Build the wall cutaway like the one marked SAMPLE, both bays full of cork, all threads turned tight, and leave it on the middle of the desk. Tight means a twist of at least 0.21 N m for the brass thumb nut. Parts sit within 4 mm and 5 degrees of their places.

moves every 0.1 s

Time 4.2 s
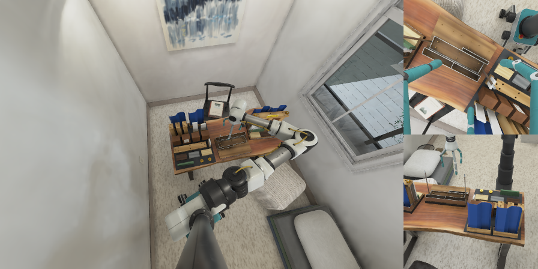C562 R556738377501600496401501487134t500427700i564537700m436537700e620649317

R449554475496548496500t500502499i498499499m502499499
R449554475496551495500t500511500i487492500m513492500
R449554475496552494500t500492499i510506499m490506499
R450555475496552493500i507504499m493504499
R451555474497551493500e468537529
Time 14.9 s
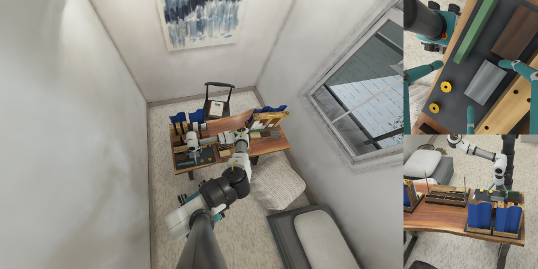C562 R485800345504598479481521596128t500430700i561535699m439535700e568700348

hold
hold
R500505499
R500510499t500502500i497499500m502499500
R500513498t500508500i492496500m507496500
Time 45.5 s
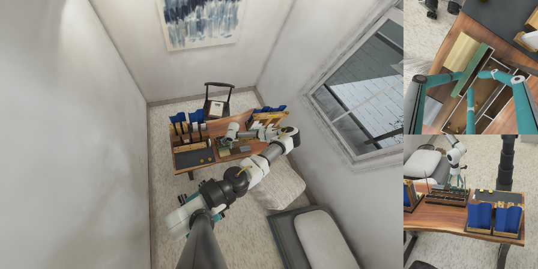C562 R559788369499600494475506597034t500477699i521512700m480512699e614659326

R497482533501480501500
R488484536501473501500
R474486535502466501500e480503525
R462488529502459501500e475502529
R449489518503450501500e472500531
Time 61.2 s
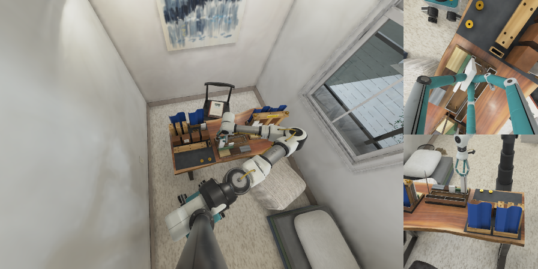C562 R545755369502600497478503598007t500485699i506504697m494504697e617655322

hold
hold
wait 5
R499501499500501501500
R500503498500502502500
R500507498
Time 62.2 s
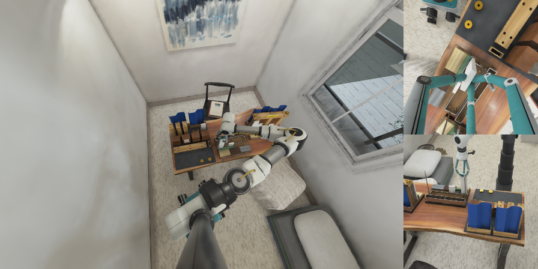C562 R545756369500600497479503598007t500485699i506504697m494504697e617655322

R501508498
R500506499
R499503499
hold
hold
hold
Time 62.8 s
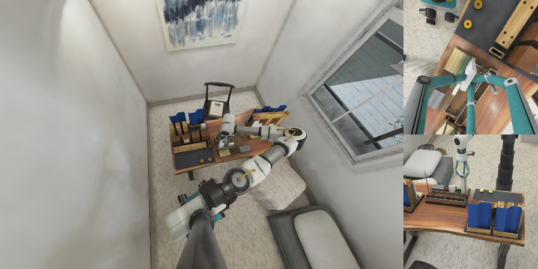C562 R545759369500600497480503598007t500485699i506504697m494504697e617656322

R499501498
R498505498500501501500
R498509497
R499510498t500515494i498493498m503493498
R499507498500500500500t500505498i500497499m501497499
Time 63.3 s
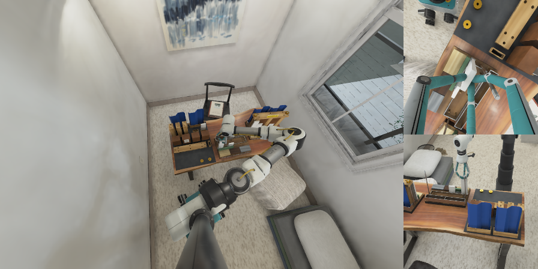C562 R544762368499600497481503598007t500485698i506505697m495505697e616656322

Rt500499500i501500500m499500500
Rt500499500i501500500m498500500
Rt500499500i502501500m498500500
Rt500498500i503501500m497501500
Rt500496500i507503501m493503501
Rt500495501i508504502m491504502
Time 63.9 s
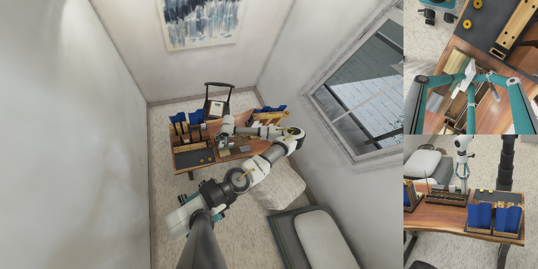C562 R544762368499600497481503598016t500480699i510507697m490507697e616656323

Rt500498501i507504502m492504502
Rt500501500i505502501
hold
Rm499500500
Rm499500500
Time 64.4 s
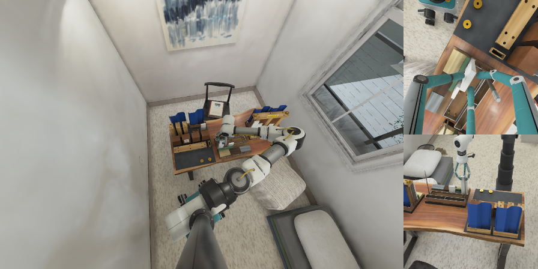C562 R544762368499600497481503598029t500479699i518510699m483510699e616656323

hold
hold
hold
hold
hold
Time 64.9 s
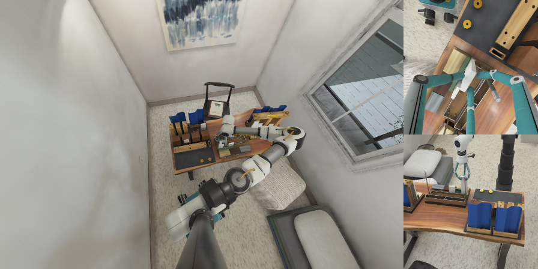C562 R544762368499600497481503598029t500479699i518510699m482510699e616656323

R500489498
R499479499
R494472500500498500500
R490473502500495500500
R487481507500493500500
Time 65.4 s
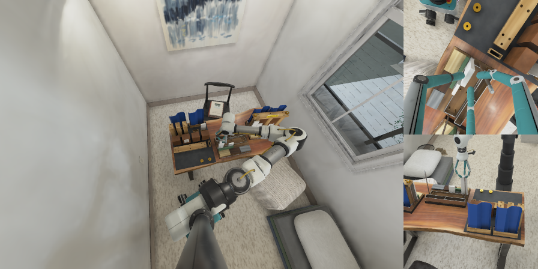C562 R543755369499600497479503598029t500479699i518510699m482510699e616655322

R488487512500493500500
R489493515500494500500
R489495516500494500500
R487496513500495500500
R484496511500495500500
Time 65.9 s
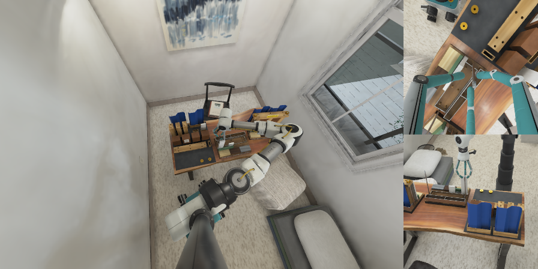C562 R538752375499600497470503595029t500479699i518510699m482510699e612655328

R479496508500494500500e486496519
R473497508500492500500e482494523
R464497511500487500500
R454497516500482500500t500496500i503502500m497502500
R443496523500472501500t500490500i508505500m492505500
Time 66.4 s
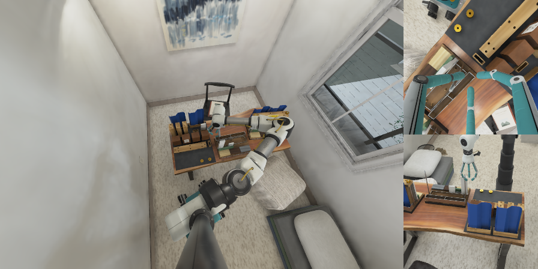C562 R526751380500600496456503590031t500478699i519511699m481511699e603653339

R434496529499464501500t500486500i512507500m488507500
R428496534499456502500t500484500i515509500m485508500e435493544
R426496535499452502500t500485500i514508500m486508500e428493542
R426496536499450502500
R427496536500449502500
